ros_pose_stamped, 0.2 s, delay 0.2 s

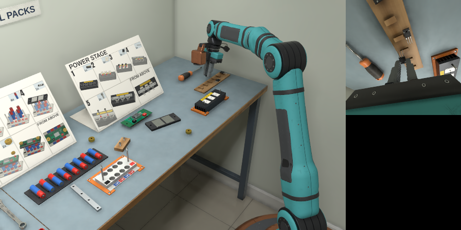R 832 200 58, -13 20 -97, -83 -56 0, 15. Camera -718 566 850, 83 -10 -55, -13 -99 -1
pose: {position: {x: 0.8321, y: 0.1998, z: 0.0580}, orientation: {x: -0.877, y: 0.466, z: 0.105, w: 0.056}}
gripper: {position: 0.0155}

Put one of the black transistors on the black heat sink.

pose: {position: {x: 0.7697, y: 0.2145, z: 0.1242}, orientation: {x: -0.776, y: 0.625, z: 0.051, w: 0.070}}
gripper: {position: 0.0095}
